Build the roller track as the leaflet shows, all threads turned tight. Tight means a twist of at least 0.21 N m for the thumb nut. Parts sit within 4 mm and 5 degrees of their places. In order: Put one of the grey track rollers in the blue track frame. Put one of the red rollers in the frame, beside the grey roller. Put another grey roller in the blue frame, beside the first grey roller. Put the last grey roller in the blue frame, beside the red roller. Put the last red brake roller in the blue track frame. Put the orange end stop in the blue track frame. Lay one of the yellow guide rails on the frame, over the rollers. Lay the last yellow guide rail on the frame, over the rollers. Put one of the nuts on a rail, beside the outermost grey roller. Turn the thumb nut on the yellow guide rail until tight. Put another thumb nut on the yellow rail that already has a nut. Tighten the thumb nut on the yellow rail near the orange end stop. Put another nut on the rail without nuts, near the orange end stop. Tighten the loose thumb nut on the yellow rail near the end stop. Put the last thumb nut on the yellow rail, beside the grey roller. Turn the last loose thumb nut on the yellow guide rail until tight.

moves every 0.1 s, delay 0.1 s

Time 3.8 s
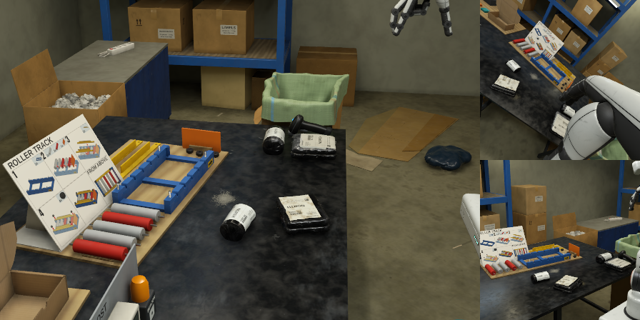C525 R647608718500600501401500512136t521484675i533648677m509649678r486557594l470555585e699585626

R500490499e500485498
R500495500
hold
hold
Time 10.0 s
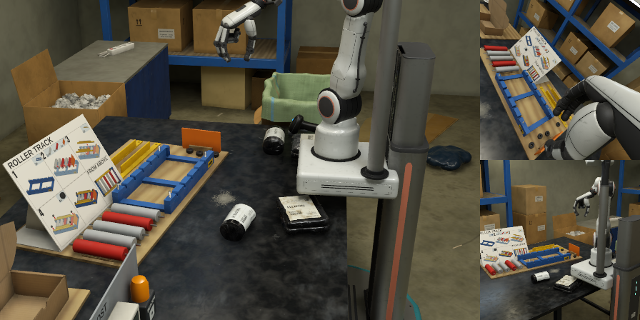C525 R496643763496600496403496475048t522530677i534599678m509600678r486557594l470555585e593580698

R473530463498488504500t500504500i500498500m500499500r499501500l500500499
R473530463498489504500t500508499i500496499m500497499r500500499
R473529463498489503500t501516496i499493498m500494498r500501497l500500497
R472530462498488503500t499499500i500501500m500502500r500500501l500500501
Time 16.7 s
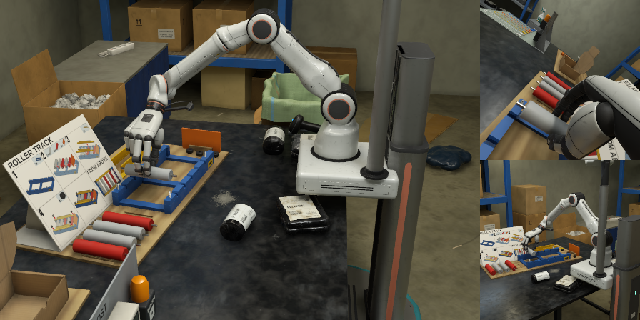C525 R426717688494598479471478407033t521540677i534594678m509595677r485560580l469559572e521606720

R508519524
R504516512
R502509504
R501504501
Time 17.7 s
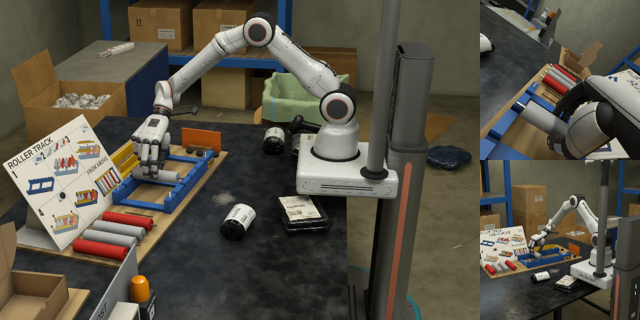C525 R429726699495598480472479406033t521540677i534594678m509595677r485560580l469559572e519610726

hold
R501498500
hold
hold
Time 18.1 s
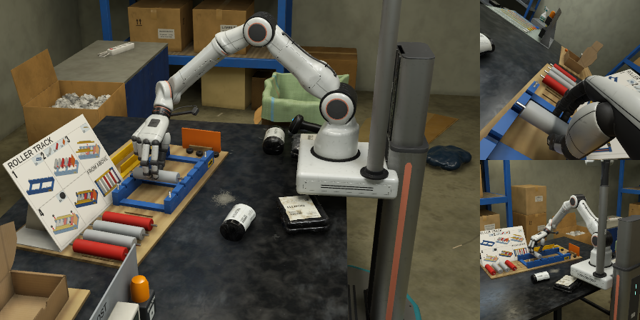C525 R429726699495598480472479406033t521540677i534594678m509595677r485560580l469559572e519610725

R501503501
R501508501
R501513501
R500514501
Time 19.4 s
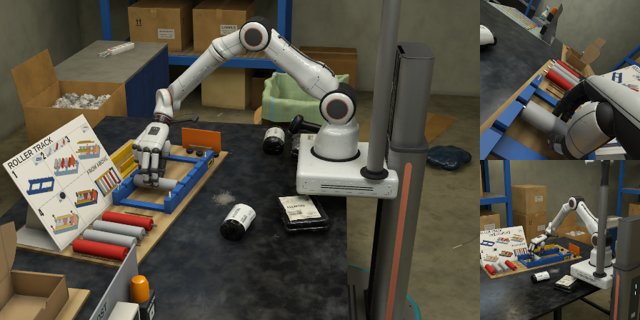C525 R429733699495598480472479406035t522539677i534595678m509595678r485560580l469559572e516613726

Rt500499500i500502500m500502500
Rt500498500i500502500m500502500
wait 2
Rt500499500i500499500m500499500r500500504l501497504
R501494500r500498505l501496505
R501488500r501497510l500499506
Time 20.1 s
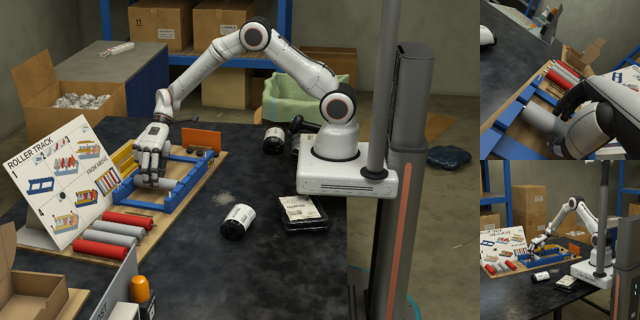C525 R429733699495598480472479406040t522536677i534598678m509598678r485560581l469558573e516613726

R500479496r501500506l500499504
R498474490r500500505l501500503
R495474477r499500503l501500502
R492480465r499500503l501500502
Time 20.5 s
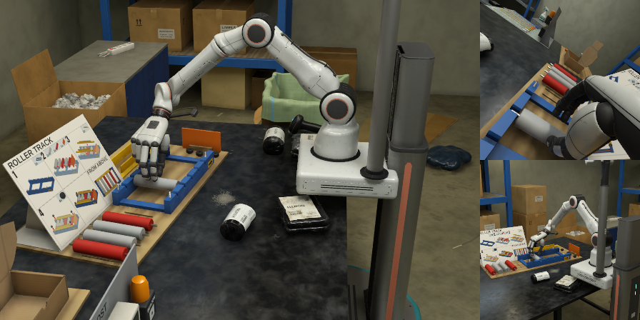C525 R428726697495598480472479406040t522536677i534597678m509597678r486558590l469556580e518610725

R489489457r500500503l500500502
R488495453499500501500r500499502l500500503
R488499451
R488500453l501500502
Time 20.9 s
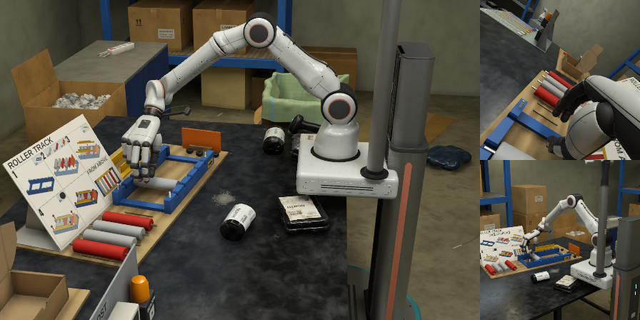C525 R423720679495598480472479406040t522536677i534597678m509597678r486558593l469556583e518609717

R488502453499500502500
R489503454
R489506455
R490509460
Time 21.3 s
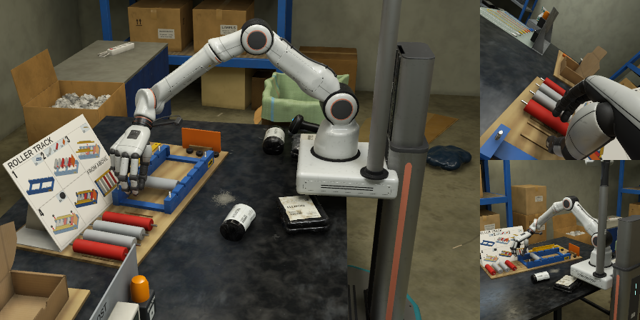C525 R418721658495598479472479406040t522536677i534597678m509597678r486557594l470556585e515612708

R492514470
R495515480498500502500
R498513490
R500509498
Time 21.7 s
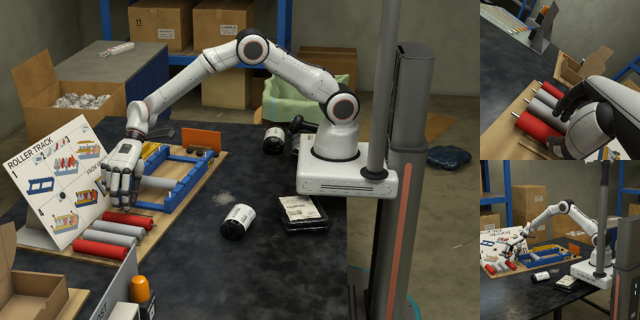C525 R414727644494598479472478406040t522536677i534597678m509597678r486557594l470556585e511618701

R500504500
R501501501
hold
hold
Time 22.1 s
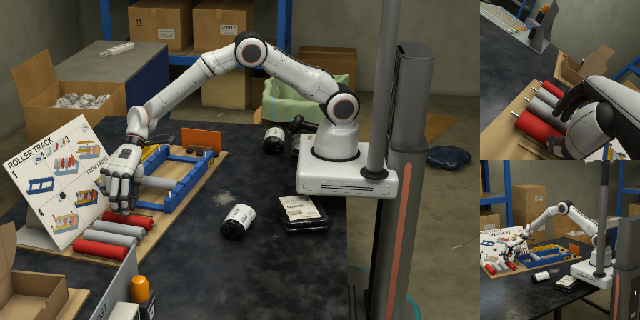C525 R414730643493597478473477407040t522536677i534597678m509597678r486557594l470556585e510620701

hold
hold
hold
R501499502
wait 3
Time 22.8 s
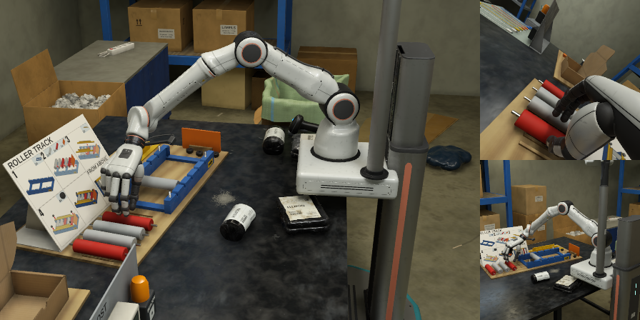C525 R414730643493597478473477407040t522536677i534597678m509597678r486557594l470556585e510620701

R500504500502500499500
R500510499505501499500
R501516499506501499500
R501517499505500499500
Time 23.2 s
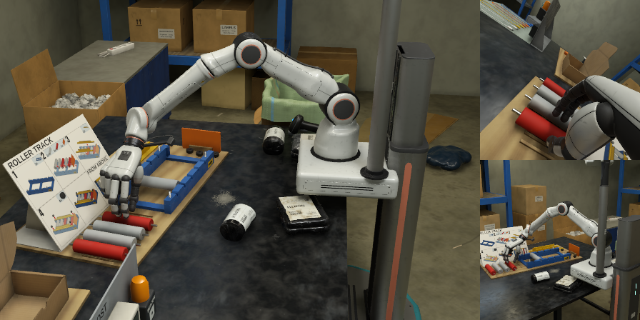C525 R414732643494598481472480406040t522536677i534597678m509597678r486557594l470556585e509621700

R501514500503500499500
R501509501
R501505501m500502501
hold
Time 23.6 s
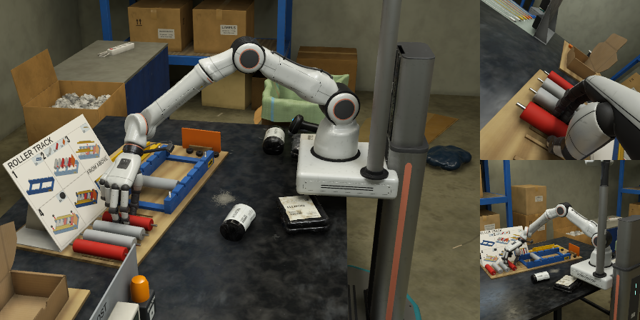C525 R414738643496599485471485405039t522536677i534597678m509595677r486557594l470556585e508624699

hold
Rm499503502
Rt500503500i500496500m500500502
Rt500509500i500490500m500494501
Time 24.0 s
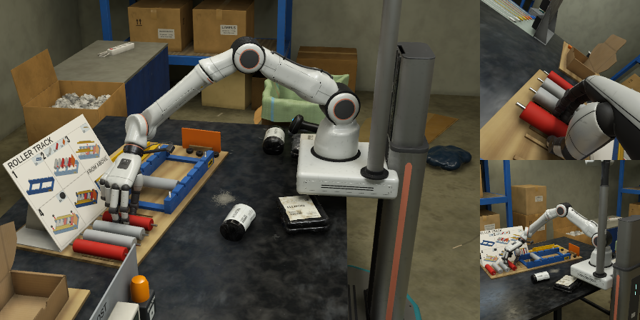C525 R414738643495599485471484406039t522536677i534597678m509595677r486557594l470556585e507624699

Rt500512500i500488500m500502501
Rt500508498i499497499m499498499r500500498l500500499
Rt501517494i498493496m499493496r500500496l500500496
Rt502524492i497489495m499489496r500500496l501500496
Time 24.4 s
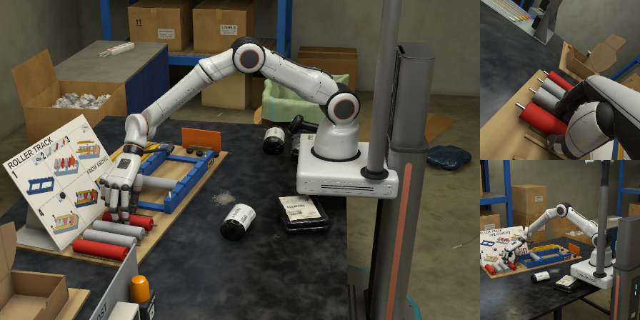C525 R413738643495599485471484406034t521538677i534593679m509594678r486557593l470556584e507624699

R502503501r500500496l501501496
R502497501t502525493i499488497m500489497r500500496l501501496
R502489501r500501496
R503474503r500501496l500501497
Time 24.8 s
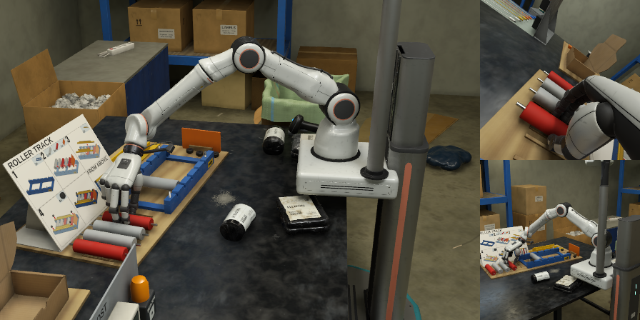C525 R414737643495599485471484405032t521539676i534593678m509593677r486557587l470557578e508624699

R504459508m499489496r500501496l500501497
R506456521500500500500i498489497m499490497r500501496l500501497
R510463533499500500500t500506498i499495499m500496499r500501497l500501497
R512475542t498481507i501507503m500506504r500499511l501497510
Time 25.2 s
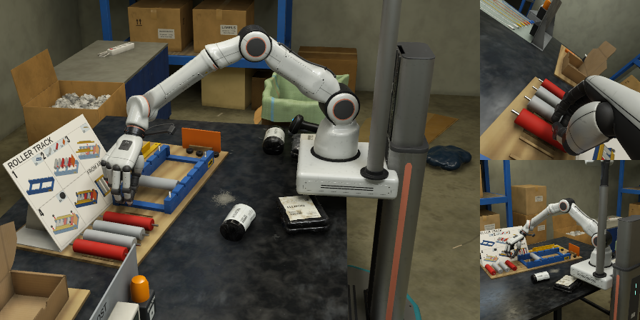C525 R415722649495599485471485406000t523563670i532581675m508582674r486558582l469558574e513615701

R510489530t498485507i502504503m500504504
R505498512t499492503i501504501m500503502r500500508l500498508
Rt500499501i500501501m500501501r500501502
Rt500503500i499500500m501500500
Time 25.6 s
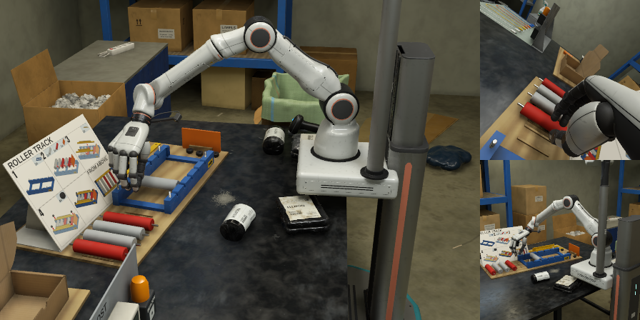C525 R418717658495599485471484406014t522550676i534585677m509585677r486557593l470555584e517609707

R501499501500500500500t501509498i499496499m500497499r500500498l501501498
R501495501t500506498i500498499m500498499r500500499
R501491501t500493500i501506500m500506500l501500500
R501490500t499482502i501513501m500512501r499500502l500500502
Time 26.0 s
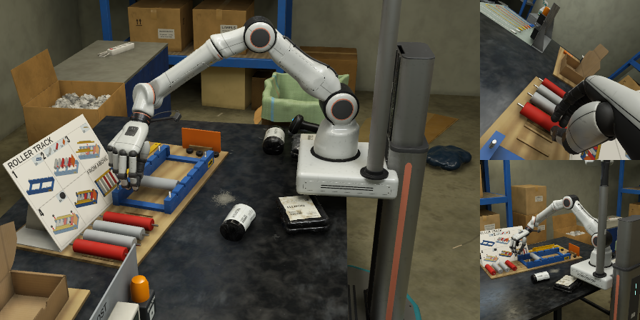C525 R418716658495599485471484406006t522556674i533584677m509584677r486557592l470556583e517609707

R501493498t500482502i500512501m500512501
R500501493t500489501r500500501l500500501
R498509487499500500500
R496519481497499501500
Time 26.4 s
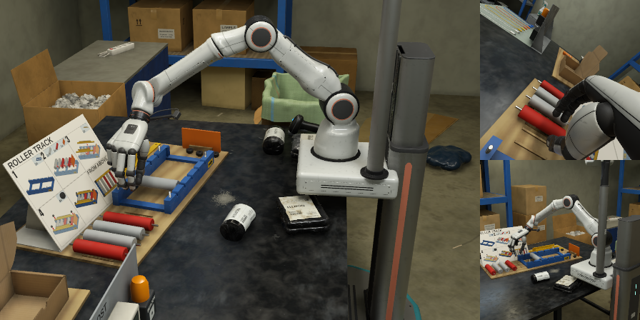C525 R418715656495599485471484406039t521536677i533597678m509597678r486557594l470556585e518609706

R495525477495498502500
R496526478495498502500
R496521482495499502500
R497514487
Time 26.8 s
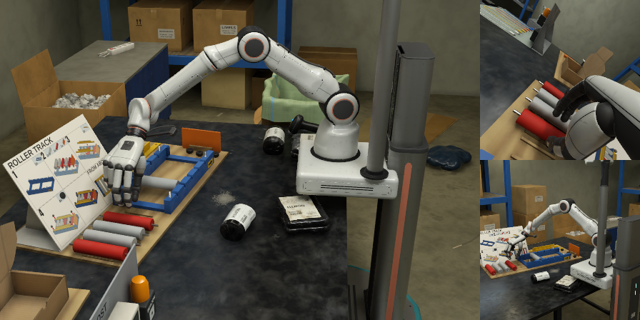C525 R415726646494598479474478406040t521536677i533597678m509597678r486557594l470556585e512616703

R499508493
R500503496
hold
hold
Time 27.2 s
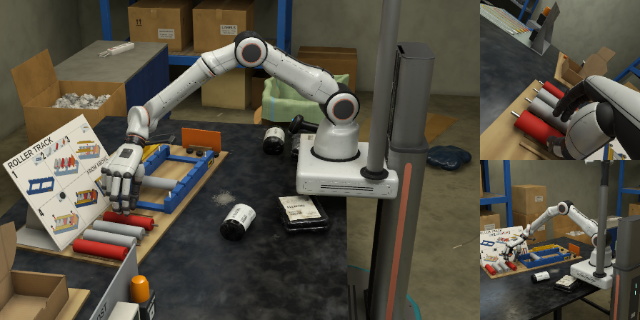C525 R415729643493597477474476406040t521536677i533597678m509597678r486557594l470556585e510620701

R501504502
R501510502500501500500
R501516501
R501518500499501500500
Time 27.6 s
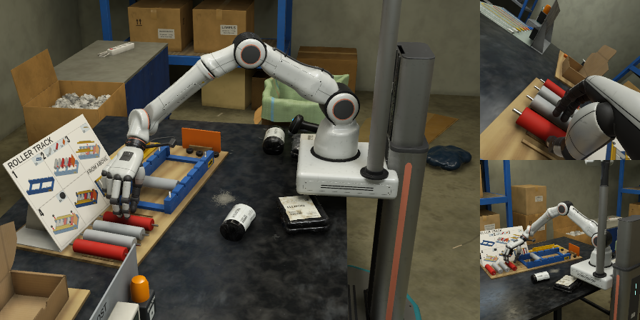C525 R415733643493597477473476407040t521536677i533597678m509597678r486557594l470556585e509621701

R501514501
R501509501500501500500
R501502501
hold
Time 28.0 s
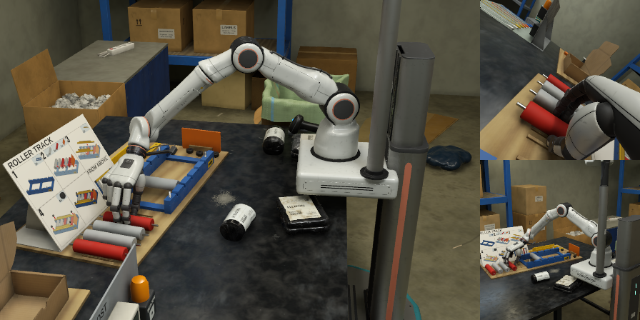C525 R415738643494597477472476407039t522537676i533597678m509597678r486557594l470556585e507624701

hold
Rt500501500i500498500m500498500
Rt500507500i500492500m500492500
Ri501495500m500501500
Rt501507499i500497499m500497499r500500498l500500498
Rt501516495i499493497m500493496r500500496l501500496
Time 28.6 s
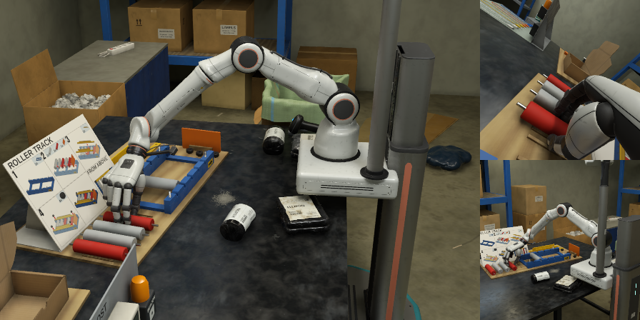C525 R415738643493597477472476407035t521539677i534595679m509596679r486557594l470556585e507624701

Rt502523492i498489496m499488495r500500496
Rt502521493r500500496l501501496
R501493501t502523493i498487497m499488496r500500496l501501496
R501485501r500500496
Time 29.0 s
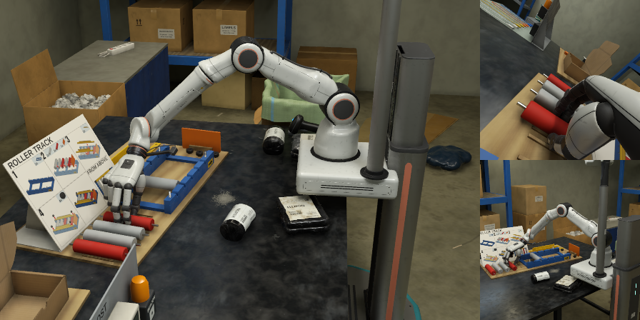C525 R415739643493597477472476407033t522541676i534595677m509596677r486557589l470556580e507624701

R501471503t502523494r500501496l500501497
R503460508m500489497r499501496l500501497
R506457520
R509462532t502524493r499501497l500501497
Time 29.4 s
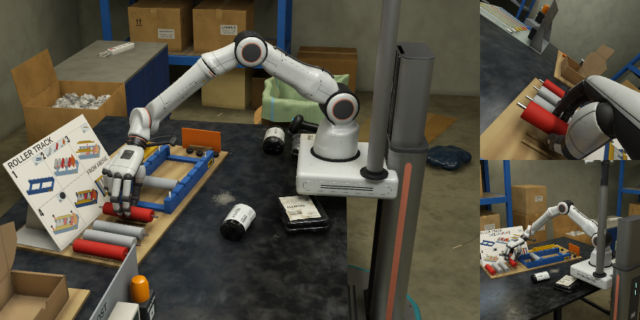C525 R415728644493597477472476407033t521540676i533594678m509595677r486558584l470557576e511618702

R513473543
R515485549501499499500
R515495553r500502498l500501499
R515499554501500498500
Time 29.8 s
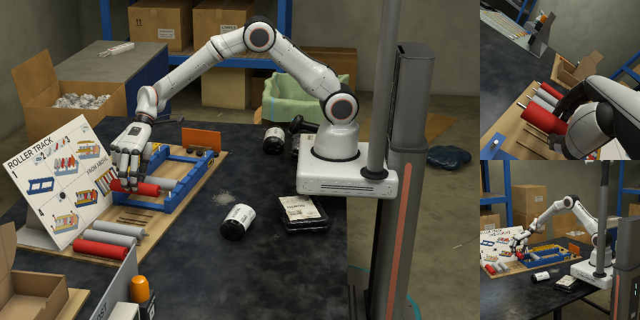C525 R420717661493597477472476407033t521540676i533595678m509595678r486558581l469558573e517609710

R515501554
R515500552
R516501553
R516502554501499498500
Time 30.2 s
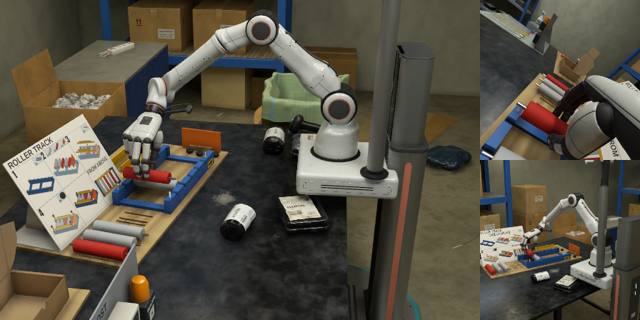C525 R425717684493597478472477407033t521540676i533595678m509595678r486560580l469559572e520606719

R515504552
R513507549502500499500
R511512538
R509515528
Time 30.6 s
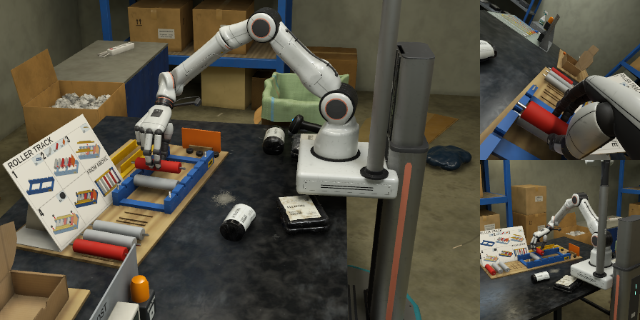C525 R431719706494598479472478407033t521540676i533595678m509595678r486560580l469559572e522607728

R505513515
R502509507
hold
R502501500
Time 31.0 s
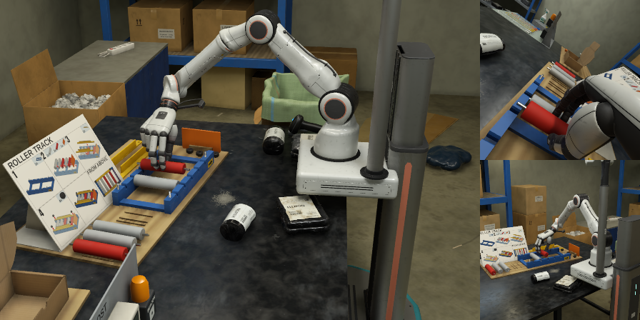C525 R433725714495598479472479407033t521540676i533594678m509595678r486560580l469559572e521610733

hold
R501498500
R501499500
R501503500500500499500
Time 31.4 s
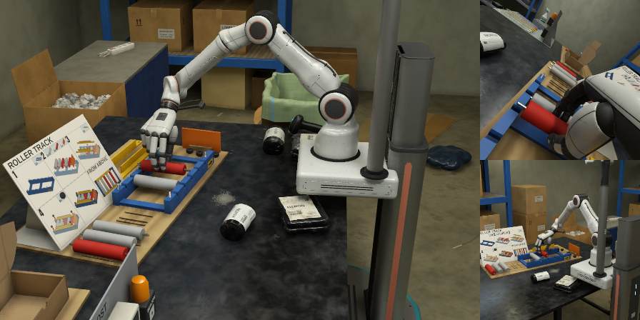C525 R434726715495598480472479406033t521540676i533594678m509595678r486560580l469559572e521610733

R502508500
R502512501
R502513501
R501511501
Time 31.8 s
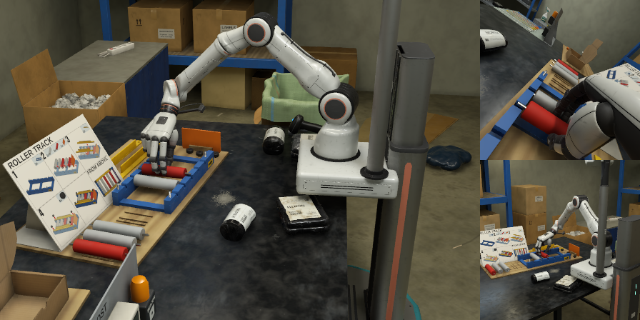C525 R434731715496598480472479406033t521540676i533594678m509595678r486560580l469559572e519612733

R500506500500499500500
R501504501
R501501501500500500500
hold
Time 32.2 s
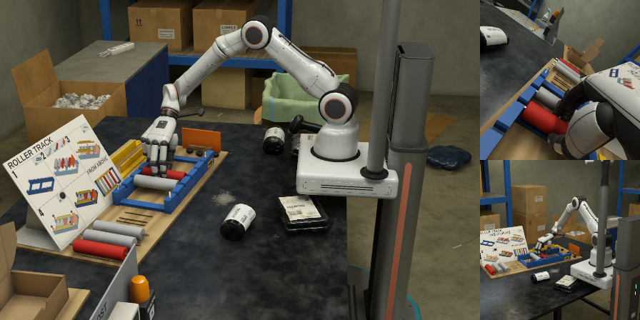C525 R434733714497598479472479406033t522541676i533595678m509595678r486560580l469559572e518614734

hold
R501500500t501512497i499494498m500494498
Rt501500500i500499500m500499500
Rt500499500i500501500m500501500
Rt500499500i500501500m500502500
Rt500499500i500502500m500502500
Rt500499500
R501497500t500499500
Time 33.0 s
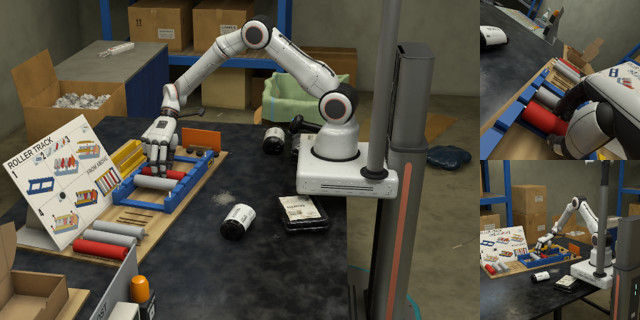C525 R434734715496598479472479406038t522538676i533597678m509598678r486560580l469559572e518614734

R501491500
R500482497t500498500r500499501l500499501
R499473492i500499500m500499500r500500505l501497504
R495471480r500499505l500498504
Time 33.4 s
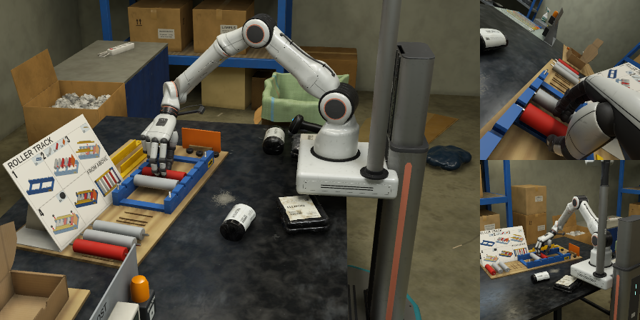C525 R434730714496598479472479406039t522537676i533598678m509598678r486560580l469559573e519612733

R491476466r500498510l501498507
R488486455499500500500
R487493450r500499506l501500503
R487497449499500501500r500500503l501500502
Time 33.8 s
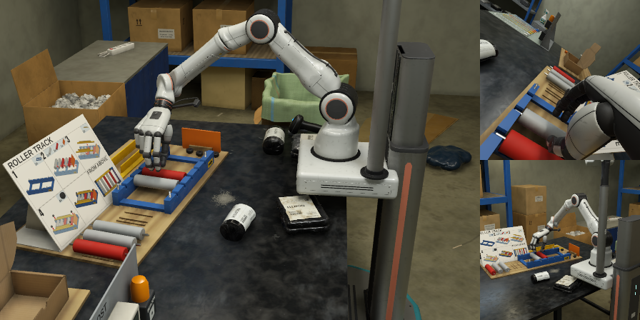C525 R430720701497598479472479406040t522536676i533597678m509597678r486557590l469556580e521608726

R486500448t499499500r500500502l500500502
R486501450499500502500l500500503
R486501449r500500501
R486501450499501502500l501500502
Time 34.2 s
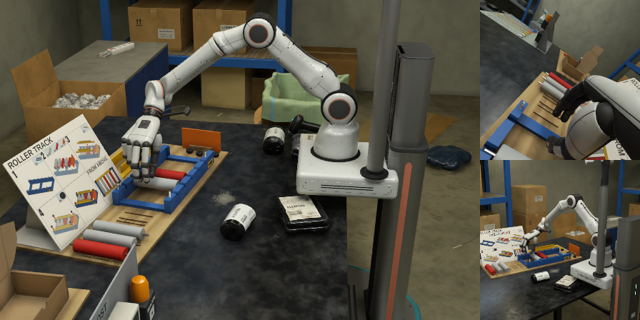C525 R424720678496598479472479406040t521536676i533597678m509597678r486557593l469556583e518609716

R486500449l501499501
R486500449498501502500
R486502449
R487504451499500502500
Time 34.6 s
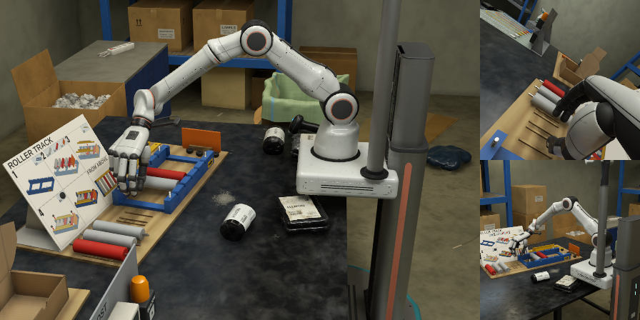C525 R418721655495597478472478407040t521535676i533597678m509597678r486557594l470555585e514613707

R487506452499500502500
R489510460
R492514471
R495515481
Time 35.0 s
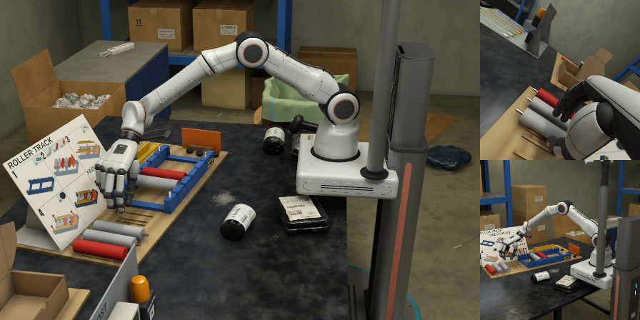C525 R412724635495597478472477407041t521535676i533597678m509597678r486557594l470555585e510620698

R498512492
R500507499
R500502501
hold
